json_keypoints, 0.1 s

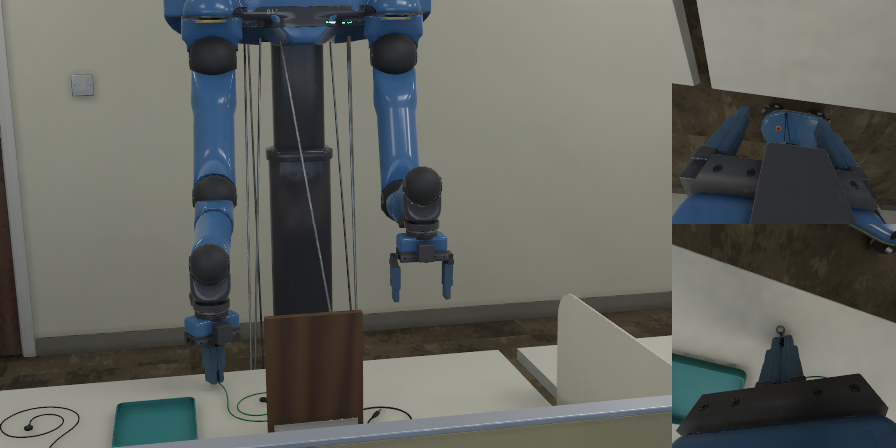R 624 -239 25, 0 0 -100, -51 86 0, 4. L 550 181 143, 0 0 -100, 0 -100 0, 94. Camera 2258 -212 719, -96 12 -24, 13 99 -1
{"right": {"points": [623.4, -238.8, 144.9, 629.9, -249.7, 25.0, 617.3, -228.9, 24.9]}, "left": {"points": [550.2, 181.4, 262.8, 550.1, 124.4, 142.8, 550.1, 238.4, 142.8]}}

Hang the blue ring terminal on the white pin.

{"right": {"points": [632.8, -230.1, 181.4, 636.1, -241.5, 61.6, 623.3, -226.2, 61.5]}, "left": {"points": [550.0, 181.8, 262.7, 549.9, 124.8, 142.7, 549.9, 238.8, 142.7]}}
